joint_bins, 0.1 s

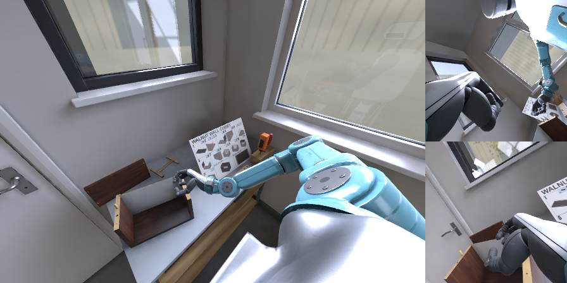R joints 37 66 -80 114 116 31 20, 450 -188 1018, 40 86 -31, 92 -39 7, 12, tips 17 28 106, 17 66 108, 7 44 74. L joints 6 27 13 123 115 -71 -59, 359 158 1190, 27 -81 -52, -4 53 -84, 0, tips 21 -44 80, 17 -48 124, 6 -44 74. Torso joints 420. Base. Head -44 37. Camera 97 -61 1491, 58 -56 -59, -70 -72 0

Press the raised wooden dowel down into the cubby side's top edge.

125 139 128 127 116 121 136 31 128 128 128 128 128 128 128 128 128 133 129 117 128 111 137 139 0 128 128 128 128 128 128 128 128 128 128 128 128 128 128 128
